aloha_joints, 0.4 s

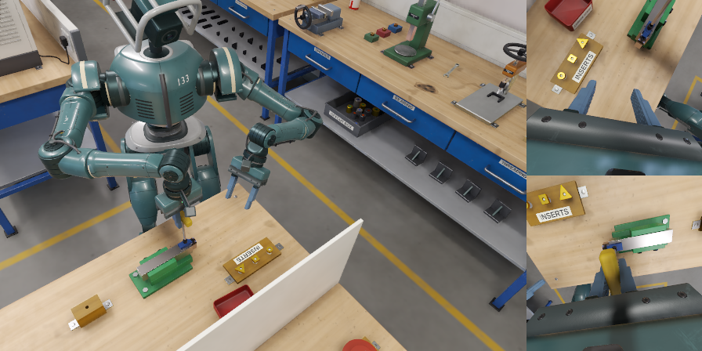R joints 93 14 -82 78 -89 99 -139, 502 -25 182, 0 0 -100, 39 -92 0, 16. L joints 49 51 -42 124 -107 83 7, 440 151 147, 32 -41 -85, -78 -63 1, 60. Torso joints 401. Base. Camera 1169 -73 1042, -65 26 -72, 31 95 7
[0.859, 0.895, -0.728, 2.161, -1.873, 1.449, 0.129, 0.54, 1.621, 0.241, -1.435, 1.362, -1.556, 1.721, -2.420, 0.15, 0.401, 0.000, 0.000, 0.000]

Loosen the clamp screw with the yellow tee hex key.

[0.859, 0.895, -0.728, 2.161, -1.873, 1.449, 0.129, 0.54, 1.635, 0.248, -1.425, 1.367, -1.546, 1.734, -2.413, 0.00, 0.401, 0.000, 0.000, 0.000]
